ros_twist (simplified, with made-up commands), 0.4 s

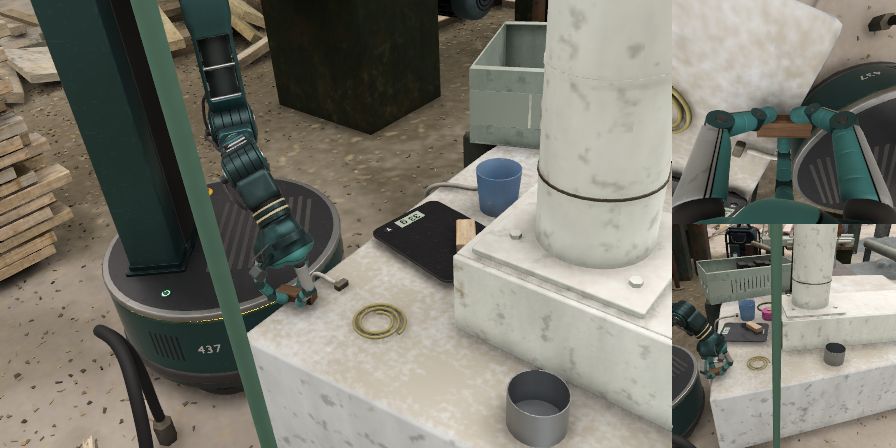R 196 -313 316, -1 0 -100, -65 76 1, 29, tips 0 -19 149, 15 9 148, -28 16 153. Camera 377 -1178 1033, -8 83 -55, 99 2 -12

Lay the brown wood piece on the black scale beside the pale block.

twist: {linear: {x: 0.017, y: 0.007, z: 0.081}, angular: {x: 0.00, y: 0.00, z: 0.19}}
gripper: {position: 0.013}
thumb: {thumb_x: 0.000, thumb_y: 0.000, thumb_z: 0.000}
index: {index_x: 0.000, index_y: 0.000, index_z: 0.000}
middle: {middle_x: 0.000, middle_y: 0.000, middle_z: 0.000}
